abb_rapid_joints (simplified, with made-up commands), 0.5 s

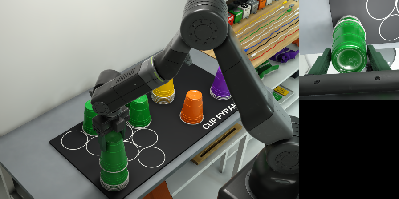R joints -36 44 87 0 50 36, 505 245 204, 0 0 -100, 0 -100 0, 68. Torso joints 533. Base. Camera -198 806 1143, 53 -55 -65, -70 -71 2
MoveAbsJ [-36.1,43.6,86.5,0.3,50.0,35.8], v10, fine, tool0;
g_MoveTo 68.5;
Set_torso [533.0];
Set_base [0.0,0.0,0.0];

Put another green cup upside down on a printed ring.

MoveAbsJ [-32.8,41.4,74.8,0.2,64.0,32.6], v200, fine, tool0;
g_MoveTo 64.6;
